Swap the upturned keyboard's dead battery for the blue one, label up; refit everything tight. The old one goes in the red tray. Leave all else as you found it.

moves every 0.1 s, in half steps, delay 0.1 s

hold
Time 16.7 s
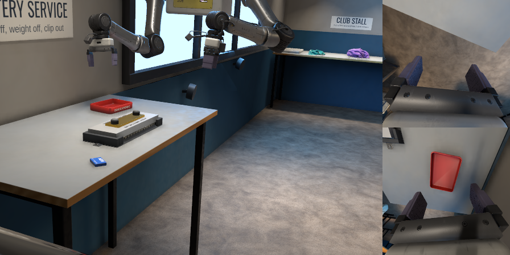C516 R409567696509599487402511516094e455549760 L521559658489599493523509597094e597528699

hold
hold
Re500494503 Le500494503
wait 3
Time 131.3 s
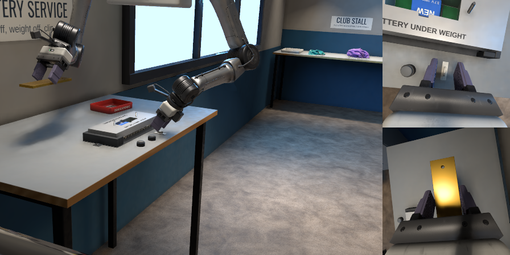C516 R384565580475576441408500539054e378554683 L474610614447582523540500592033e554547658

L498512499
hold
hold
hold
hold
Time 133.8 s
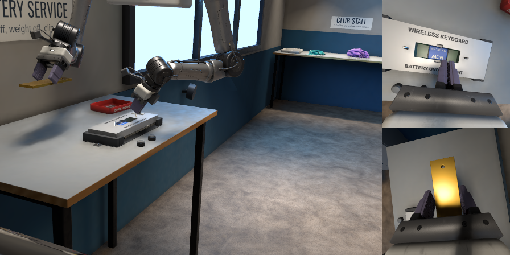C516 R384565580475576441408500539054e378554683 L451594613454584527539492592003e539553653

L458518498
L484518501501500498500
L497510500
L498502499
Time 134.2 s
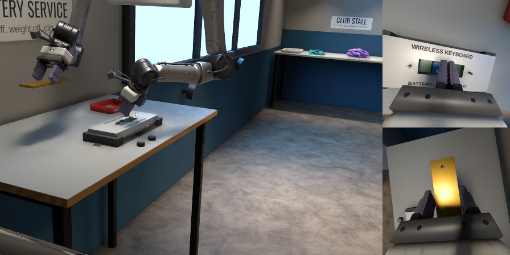C516 R384565580475577441408500539054e378554683 L443597613456585528539489591003e529556649

hold
hold
hold
hold
L498506499506496489500
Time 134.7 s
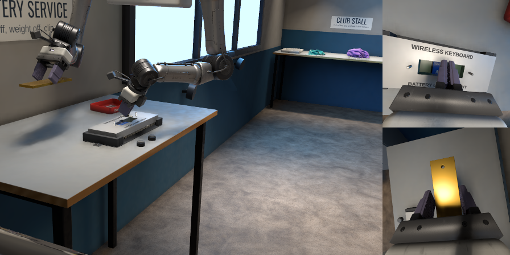C516 R384565580475576441408500539054e378554683 L443597613456585528539490591003e528556649

L497512498510494480500
R498496499 L494512498509496485500
L497512498506498492500
L501510498
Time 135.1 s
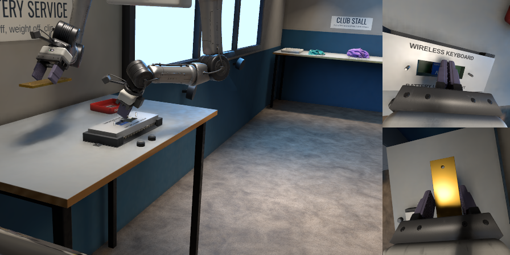C516 R384565580475576441408500539054e378554683 L442599613464588532535480592003e524556648

L500506500
L494504498499500502500
L492504497495502504500
L494502498487502510500
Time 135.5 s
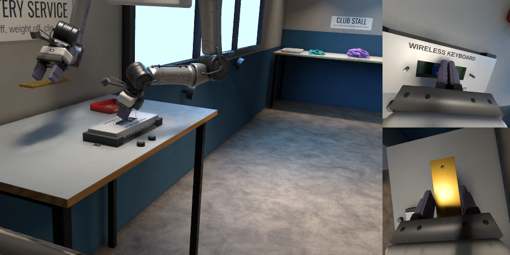C516 R384565580475576441408500539054e378554683 L442601613464588532535480592003e523557647

L496504502478502518500
L498506503480502522500
L499506502487502523500
L499506502495502519500
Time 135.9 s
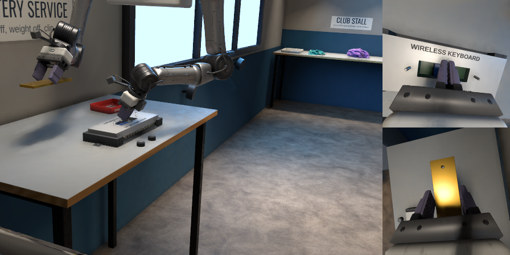C516 R384565580475577441408500539054e378554683 L442602613454586522538496592003e528556651

L500506500500504513500
L500506500
L500508500
L500508500
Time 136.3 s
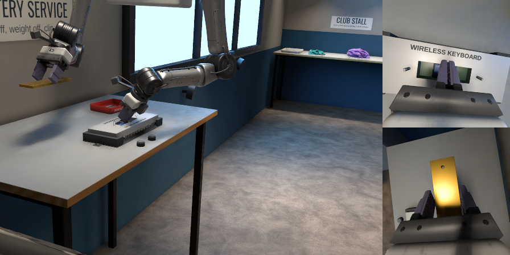C516 R384565580475576441408500539054e378554683 L443603613448582523540500592003e531555652

L500510500
L500514500500500500500
L500516500
hold
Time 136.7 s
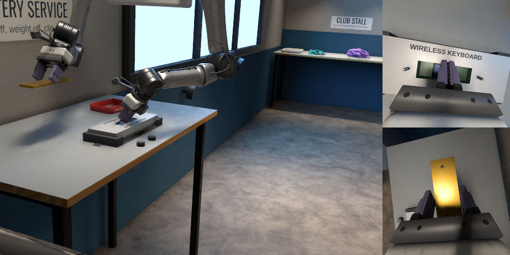C516 R384565580475576441408500539054e378554683 L443604613447582523540500592003e531555652

hold
hold
L499508502
L499502502
L499500502
L499498502
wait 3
L499498502502500501540
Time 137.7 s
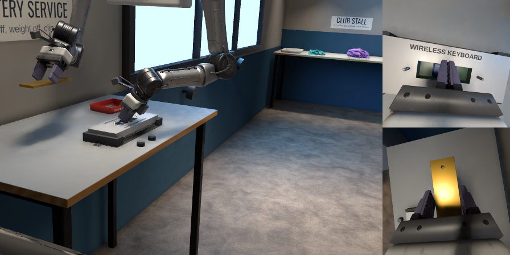C516 R384565580475576441408500539054e378554683 L443604613448582522540500592003e531555652

L499498502502500501540
L499498502500500500540
L499498502500500500540
L499498502500500500540
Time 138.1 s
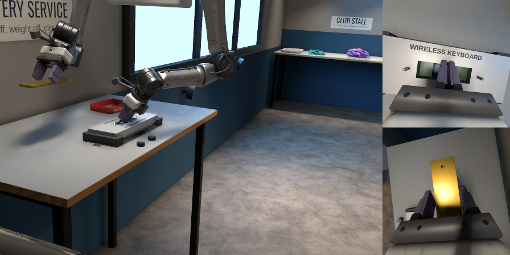C516 R384565580475576441408500539054e378554683 L443603613447582523540500592008e531555652

L500498497500500500534
hold
hold
L500500500
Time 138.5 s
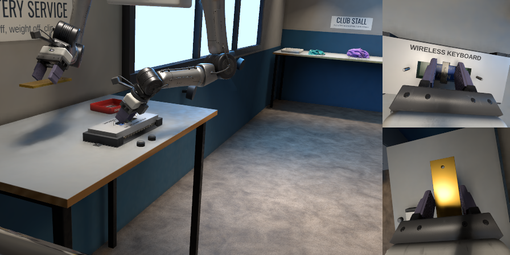C516 R384565580475576441408500539054e378554683 L443603613447582523540500592043e531555652

hold
R508500503 L500492500
R521506512 L500480500
R541516519 L507466491500496500500
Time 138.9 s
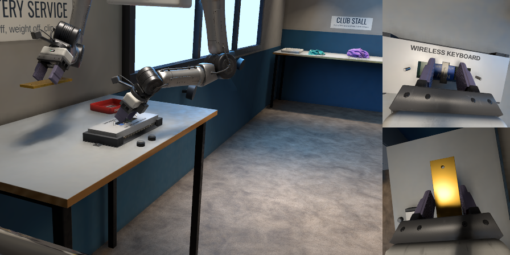C516 R385565581475576441408500539054e378554684 L442602613447582523540500592046e531555652

R556524526e540508526 L517454475498490499500e516498492
R565528530e548508532 L531456453498480499500
R569528531 L548468428498472499500
R570530534 L556478415497466500500
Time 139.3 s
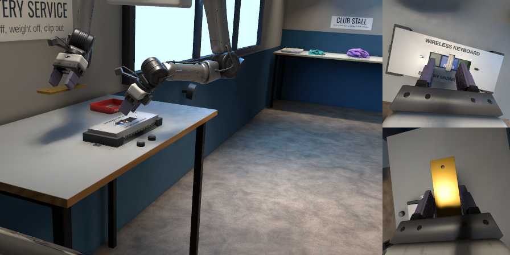C516 R397571586475576441408500539054e386556689 L448593606446582516530501595046e535555651

R570530534 L558482409496464502500
R574532535 L559482411496462505500
R574532535 L560482410498462506500
R574532535e552498531 L560482410499464507500
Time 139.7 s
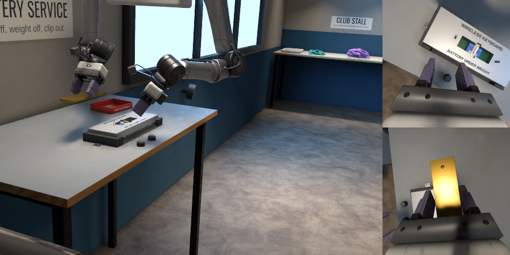C516 R413578594475576440408500539054e395556696 L460589587442581499502503600046e539553650

R574532535e552496531 L560480410498464509500
R576532536e549494528 L559480411497464510500
R577532537 L559480411499464512500
R576532536 L555482416499468512500
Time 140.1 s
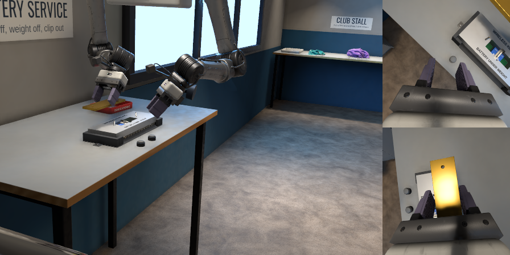C516 R429586602475576441408500539054e406555703 L474585567439577482475503597046e541553647

R573530534 L548484428499474512500
R556528529 L536488444500480510500e504496482
R536524518 L525492461499484507500e503496487
R518516509 L513494477499490504500
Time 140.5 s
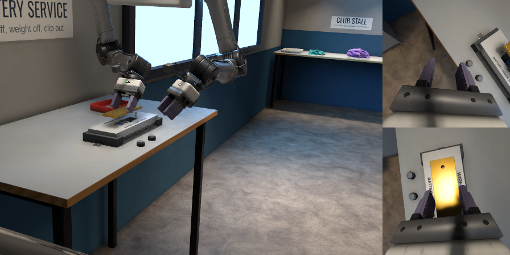C516 R443593608475576441408500539054e414554706 L483581553437572470458500591046e542552643

L505498491
hold
R500498500
hold
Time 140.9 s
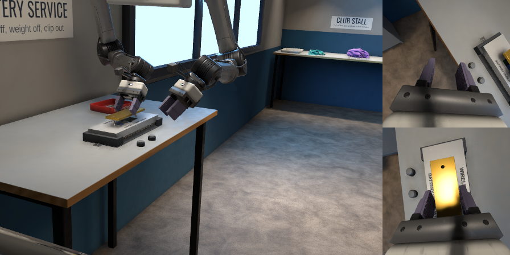C516 R444595609475576441408500539054e415553707 L484581551437571468455500589046e542552642

hold
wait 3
R498496499
hold
hold
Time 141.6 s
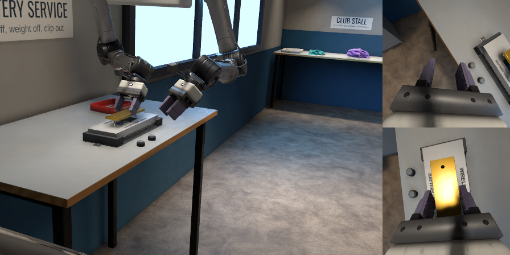C516 R444595609475576441408500539054e415553707 L484581551437571468455500589046e542552642

hold
R500502500
R500506500
R500508500
R500508500
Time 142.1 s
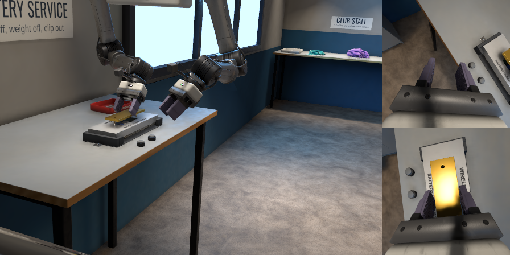C516 R444596609475576441408500539054e415553706 L484581551437571468455500589046e542552642

R500510500
R500512500
R500512500
R500510500
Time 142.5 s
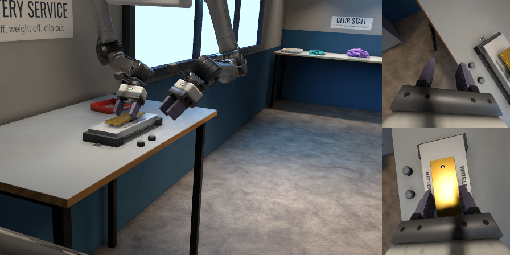C516 R444599609475576441408500539054e414553706 L484581551437571468455500589046e542552642

R500508500
R500504500
hold
hold
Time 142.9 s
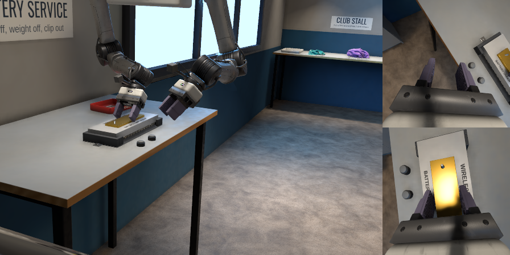C516 R444601609475576441408500539054e414554705 L484581551437571468455500589046e542552642

hold
R500502500500500500516
hold
hold
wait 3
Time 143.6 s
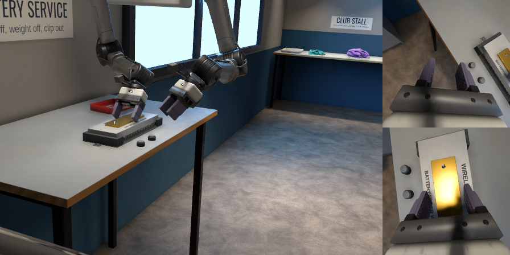C516 R445601609475576441408500539070e414554705 L485581551437571468455500589046e542552642

R497494500 L495504506501502496500
R498478499 L487510513501506486500
R494460498 L476518524501510476500
R485448493500502500500 L469524534503516467500
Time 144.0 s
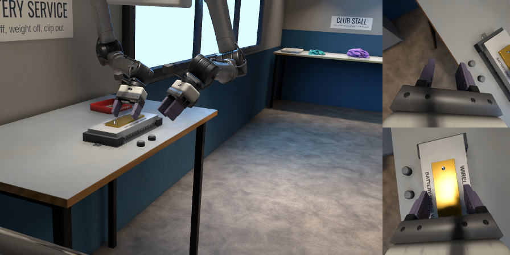C516 R444598608475576441408500539070e414554706 L483583553441575471458503591046e542552642

R462448483 L464528540505520461500
R441456469500504500500 L462528542508520458500
R424464461500504500500 L461528543509520459500
R419466460500506500500e469508478 L461526543509522462500
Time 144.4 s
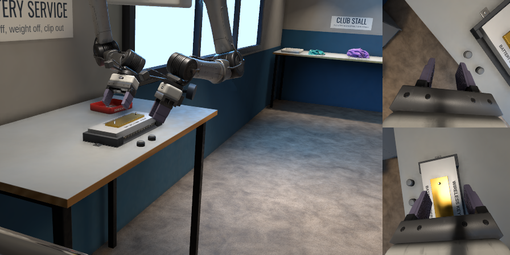C516 R434588604474577441409500541070e411554705 L475589562463591481473509596046e538553639

R418468462500506500500e471508475 L463528545512524461500
R421468461500504500500 L464528543515524461500
R418468462500504500500 L464530540514522465500
R419468460500506500500 L469538534512520471500
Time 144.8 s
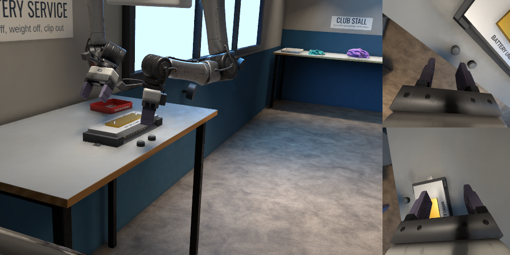C516 R417581595472577442410500544070e404556699 L467595571488599494493505600046e530554633

R423470463500506500500 L480540525509514479500
R425470462499506502500 L493534512505506491500
R427472466 L498524503
R433472468500504500500e470500467 Le504498495
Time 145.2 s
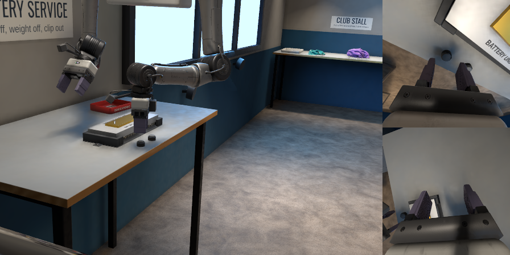C516 R400574587469576443412500548070e395557691 L463603576500600500502500600046e524555630

R442476473500504500500
R460484479500504500500
R476492489
R490496497
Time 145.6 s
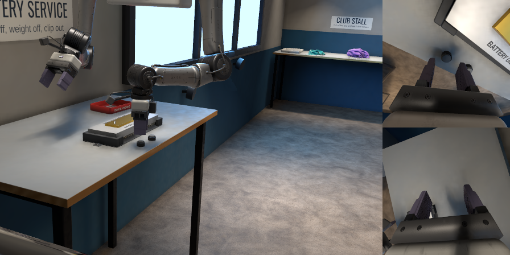C516 R389570582468577444414500550070e389557685 L463603575500600500501500600046e524555630

hold
hold
hold
L500516500500500500496
L503532500
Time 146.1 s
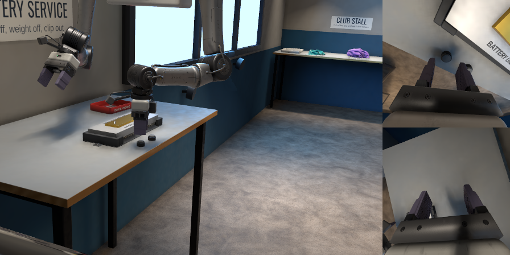C516 R388569582468577444414500550070e388556684 L463603576500600500501500600046e524555630

L502540501
L500540500
L500534500
L500524500
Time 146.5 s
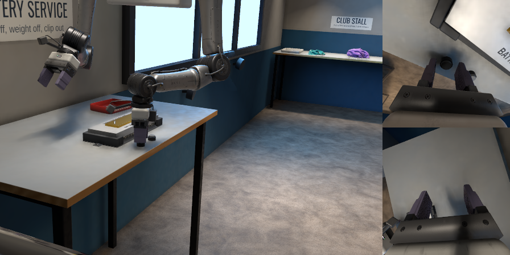C516 R388569582468577444414500550070e388556684 L463611576500600500501500600042e523555630

L502512501
L500504500
hold
hold
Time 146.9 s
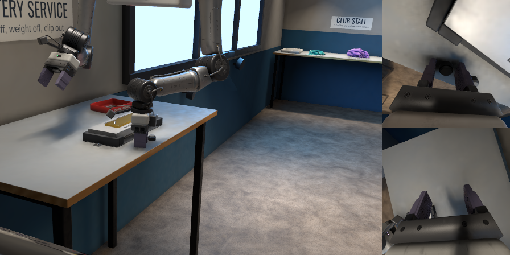C516 R388569582468577444414500550070e388556684 L463615576500600500501500600042e522555631

L500498500500500500460
L500500500500500500460
L500500500500500500460
L500500500500500500460
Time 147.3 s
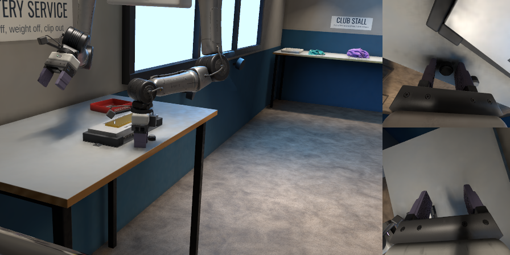C516 R388569582468577444414500550070e388556684 L463615576500600500501500600036e522555631

hold
hold
L500498500
L500486500
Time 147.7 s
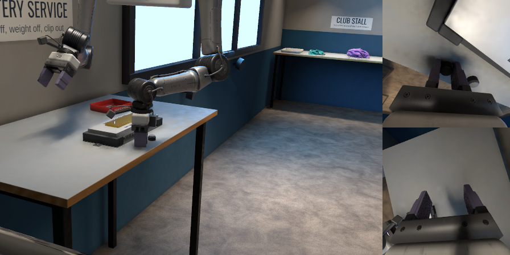C516 R388569582468577444414500550070e388556684 L463614576500600500501500600025e522555631

L500472500
L500452500
L500436500e512496491
L494430505
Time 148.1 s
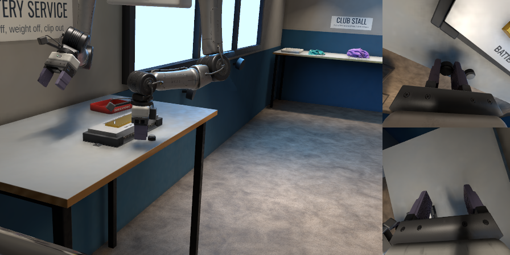C516 R388569582468577444414500550070e388556684 L463607576500600500501500600025e523555631

L482434514
L463454532
L448480544
L441496550e464506517
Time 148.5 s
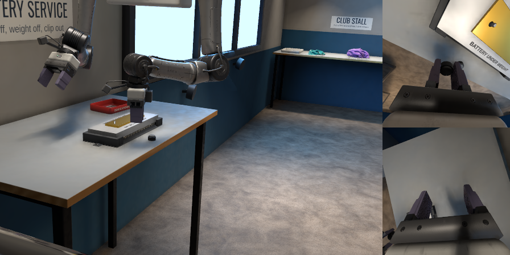C516 R388569582468577444414500550070e388556685 L458595580500600500501500600025e522555631

L439502552
L445504548
L450504545
L461502533
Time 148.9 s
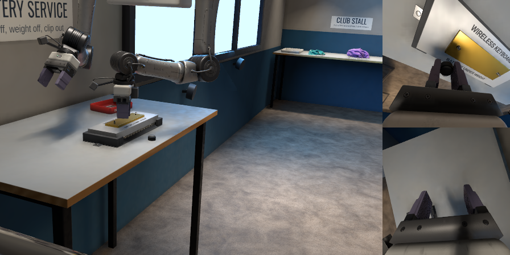C516 R388569582468577444414500550070e388556684 L445595591500600500501500600025e514556636

L474502520
L487500510
hold
L500500500
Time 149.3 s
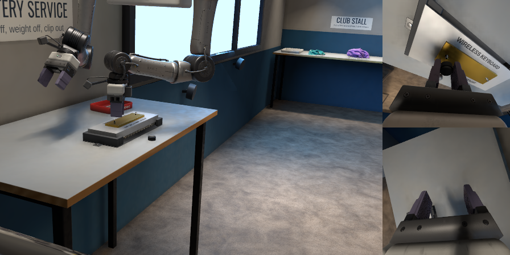C516 R388569582468577444414500550070e388556684 L440595595500600500501500600025e509557638

hold
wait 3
L496506499
L490512497
L488514499
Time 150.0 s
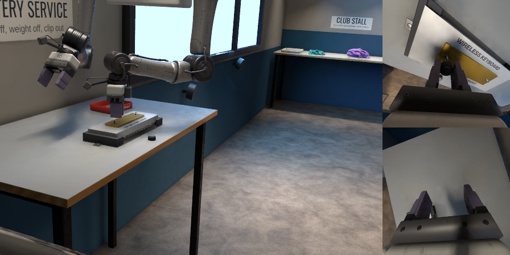C516 R388569582468577444414500550070e388556685 L440596595500600500501500600025e509557638

L493514499
L497512500
L497508500e502500494
L500508500
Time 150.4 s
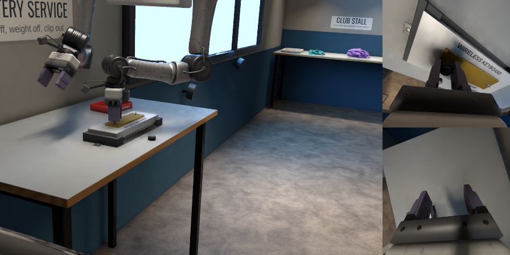C516 R388569582468577444414500550070e388556684 L438599595500600500501500600025e508557638

L501510498
L500510500
L500512500
hold
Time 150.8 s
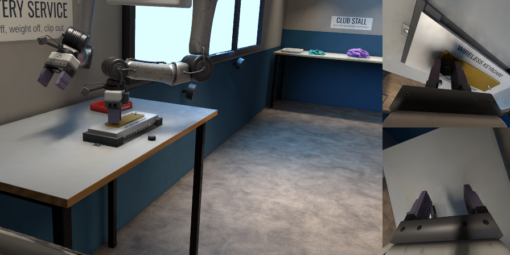C516 R388569582468577444414500550070e388556684 L438601595500600500501500600025e508557638

hold
hold
L501502498500548500500
L501502498500598500500e535490436
R500500497 L500502497500616500500
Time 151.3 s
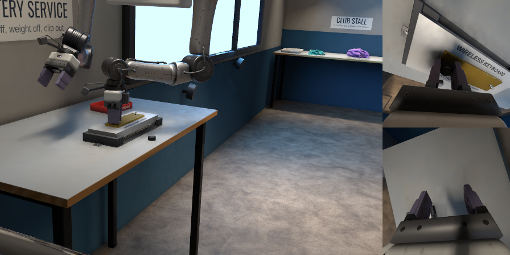C516 R388569582468577444414500550070e388556684 L438601595500600500515500599025e509556636

L500502497500618500500
L498502499500618500500e527478422
L498502499500618500500
L498502499500616500500
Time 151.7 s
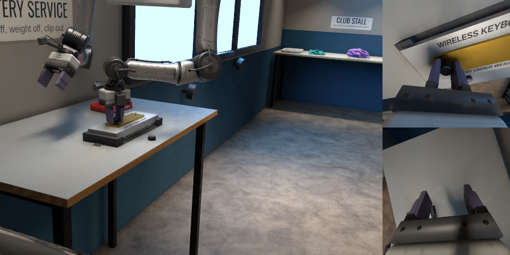C516 R388569582468577444414500550070e388556684 L438601595500600500585500552025e516552619

L498502499500618500500
L498502499500618500500e508466431
L498502499500618500500
L498502499500618500500
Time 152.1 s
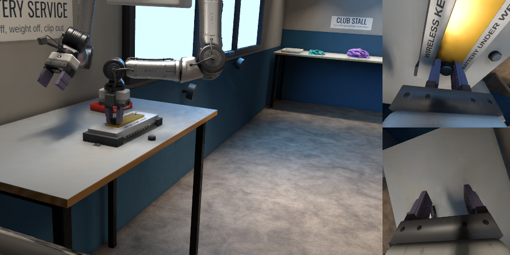C516 R388569581468577444414500550070e388556684 L438601595500600500595500469025e519546605

L498502499499618502500
L498502499499618502500e493460444
L500502500500618500500
L500502500500618500500
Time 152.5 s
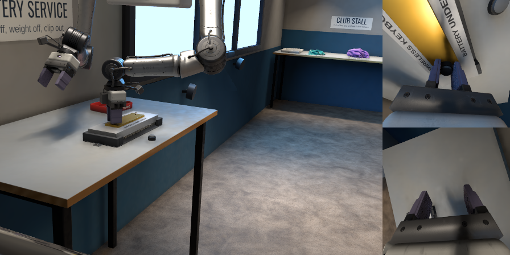C516 R388569581468576444414500550070e388556684 L438601595500600500537500407025e518538593

L499502502500616500500
L499502502500618500500
L499502502499618502500e479456456
L500502500500618500500
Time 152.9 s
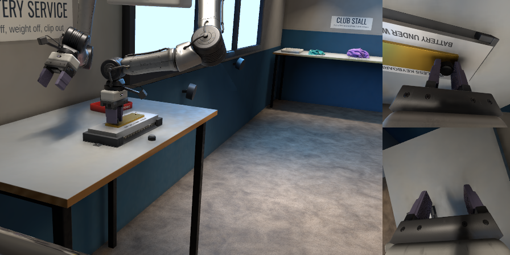C516 R388569581468576444414500550070e388556684 L438601595500600500453500412025e515530583

L500502500500618500500
L500502500499616502500
L500502500500616500500
L500502500500618500500
